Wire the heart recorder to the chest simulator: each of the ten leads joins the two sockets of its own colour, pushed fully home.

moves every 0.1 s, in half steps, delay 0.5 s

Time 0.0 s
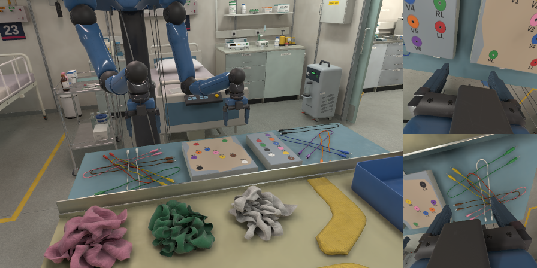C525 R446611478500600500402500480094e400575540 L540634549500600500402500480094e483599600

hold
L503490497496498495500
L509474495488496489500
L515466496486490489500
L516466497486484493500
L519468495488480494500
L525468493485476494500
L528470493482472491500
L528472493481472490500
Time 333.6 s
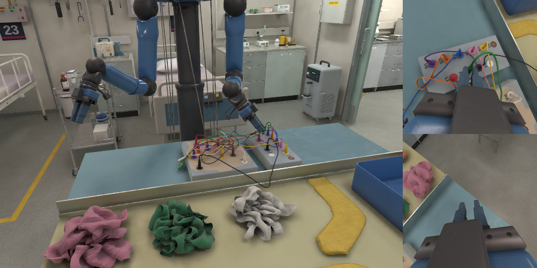C525 R378601486470580448413500550021e431592577 L568634523562575477468497405010e544593616

hold
hold
L500510497
L500518497
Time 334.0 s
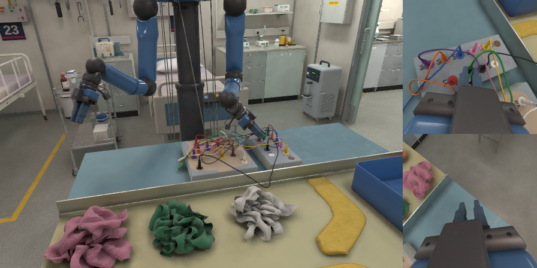C525 R378601486470580448413500550021e431592577 L568640523568570477468500405010e544593615

L500518500
L500516500
L500514500
L500514500
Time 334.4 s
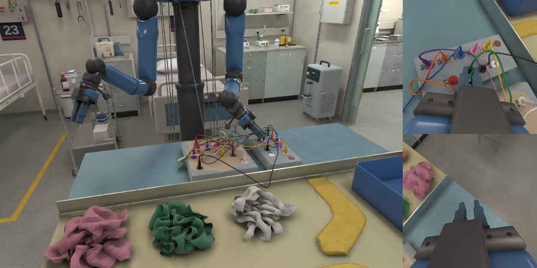C525 R378601486470580448413500550021e431592577 L568640523568570477468500405010e544593615

L500510500
hold
L501508502
hold
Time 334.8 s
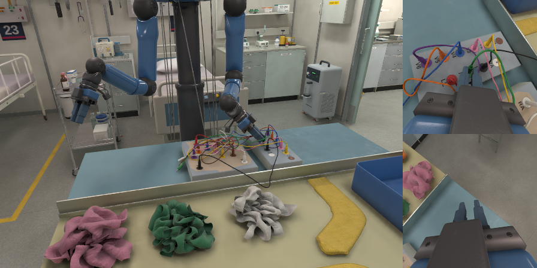C525 R378601486470580448413500550021e431592577 L568644523568570477468500405010e544593614

hold
L501516502501500504500
L501524502502500506500
L500526503
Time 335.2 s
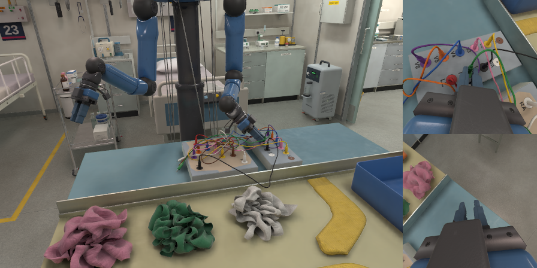C525 R378601486470580448413500550021e431592578 L568645523569569477468500405010e544593614

L501528504505500506500
L504524502506500508500
L504526502
hold
